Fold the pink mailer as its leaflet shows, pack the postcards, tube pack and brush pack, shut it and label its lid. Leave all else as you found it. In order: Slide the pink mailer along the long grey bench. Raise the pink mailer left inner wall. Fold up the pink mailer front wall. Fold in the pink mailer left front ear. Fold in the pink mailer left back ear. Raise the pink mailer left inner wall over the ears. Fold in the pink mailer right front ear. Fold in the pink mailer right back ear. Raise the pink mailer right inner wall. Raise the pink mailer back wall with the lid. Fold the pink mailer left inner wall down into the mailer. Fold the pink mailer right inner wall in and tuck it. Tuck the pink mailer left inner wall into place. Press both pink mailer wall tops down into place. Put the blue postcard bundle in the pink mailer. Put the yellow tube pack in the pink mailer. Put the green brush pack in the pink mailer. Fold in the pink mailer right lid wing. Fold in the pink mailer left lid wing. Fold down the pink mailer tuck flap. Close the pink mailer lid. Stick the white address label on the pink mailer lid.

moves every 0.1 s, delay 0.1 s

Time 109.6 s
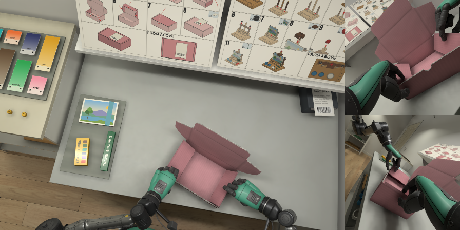C573 R552787263458587528428450548000t516540621i516562624m506544567r490541559l479540554e590759158 L502787276522591536453542422018t514477624i516434626m506456573r490459565l479461559e398776224

R498516501i504475489m500500499
R497522501t502512495i504474488r499501499
R494525501498499499500t501515494i499475489l500501499
R494525501496499496500t501515493i501473488 Li500498499
R494524504493500492500i504471488m500500499 Li499497499m500500501r500501501l500500501
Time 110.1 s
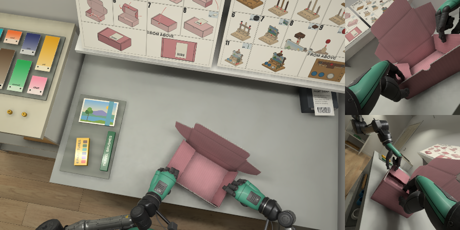C573 R552789263459586529428450547000t516544619i516564625m506544566r490542559l478541553e589760159 L502787275522591536453542423017t514477624i516434626m506456573r490459565l479461559e398775224

R493523504492500490500t502513495i504470487r500500499 Li499497500
R494520504492500490500t502511496i504468485e503493509 Li499497500r500500501
R496518501492500490500i504466484l500500499 Lt501499500
R497517501492500490500t503510497i505466484m500501499r500501499
R497518502492500490500
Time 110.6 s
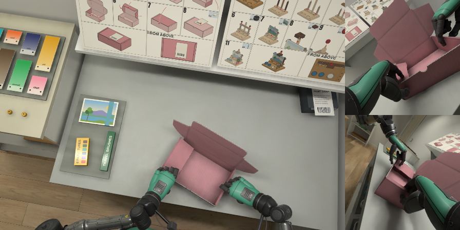C573 R551791264472594520422466552000t516549616i516564625m506544565r490542558l478541552e591756162 L502787276522591536453542422019t515476624i515429625m506456574r490460566l478461560e398776224

R497519502492500490500t503512495i506465483 Li500501500
R498519502493500493500
Rt503515494i506464482r500500499
R499520501497500498500t504516493i507463481l500500499 Li500502500
hold
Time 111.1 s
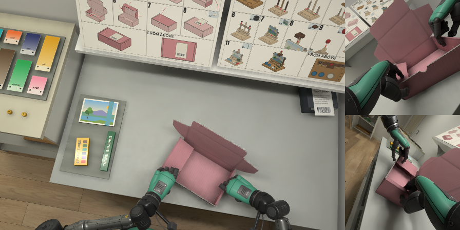C573 R551791264481597514419477554000t516548617i516564625m506545564r490542557l478541552e592754166 L502787276522591536453542423018t515476624i515429625m506456574r490460566l478461560e398775224

Rt503514494i506466483m500500499r500501499
R499522501496500497500t502507498i504472488l501501499 Li500502500
R499523501495500496500t501500502i503479493 Li500503500
R498524501495500495500t501497503i501483495
R499525500495501496500t501497502i500487496
Rt501498501i501491497 Li500503500
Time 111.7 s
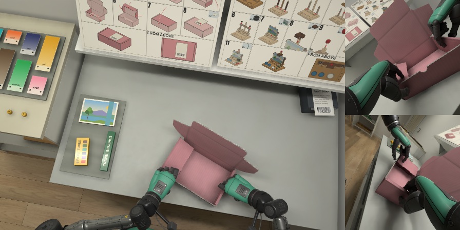C573 R550791265484598513418479554000t516544619i517562624m506545561r490543556l478542550e591753167 L502787276522591536453542423018t515476624i515430626m506456574r490460566l478461560e398776224

R502522499496500498500t500498501i501494498
Rt500498501i500495499
R503521498i500497499
Rt500501500i500495499 Li500503499
Rt500501500
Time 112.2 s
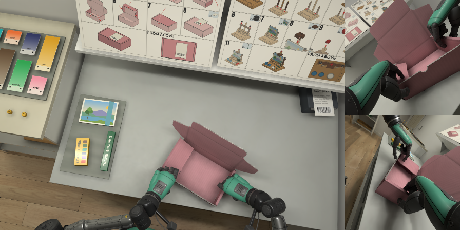C573 R550792265487598512418482555000t516537622i516559624m506545559r490543556l478542550e591753168 L502787276522591536453542423018t515476624i515430626m506456574r490460566l478461560e398775224

R503521498496500499500t500504499i501492498m500499505r500499501l500499501
R501518499493500495500t502516494i504480492m500499506r500499502l500499502
R499515500490500490500t504528486i507469484
R497511501488500488500t504530484i506466481m500500504r499500500l501500500
R497508501489500488500t504530483i505466480r500501499
R499508501493500493500t505531483
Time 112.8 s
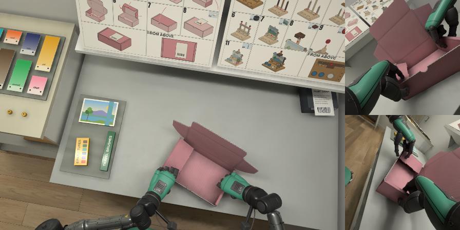C573 R550792265496600505417493556000t516540622i517557624m507544560r490542558l478541552e591751172 L502787276522591536453542423017t515476624i515432625m506456574r490460566l478461560e398776224

R500507500i507467481l500500499 Li499500500
R501507499498500499500t505532482r500500499
hold
hold
R501509499 L496499502499503500500t500502500i500497500
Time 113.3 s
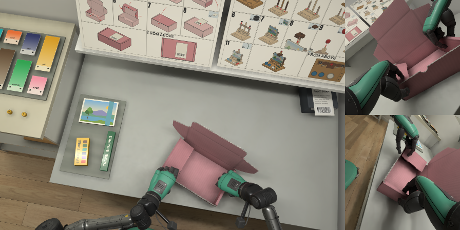C573 R549792265505600498417505556000t515539622i516556623m507545563r490543556l478541551e590750176 L502787276522591536453542423017t515476624i515432625m506456574r490460566l478461560e398776224

R501510499 L491497502498505501500t499509500i499490500e483486507
L486494502497508502500t500514500i500482500
L484492502497509502500t500517500i500477499
R501510499 L483491503497512502500t500513500i500478498
L483491505498515501500i501485498
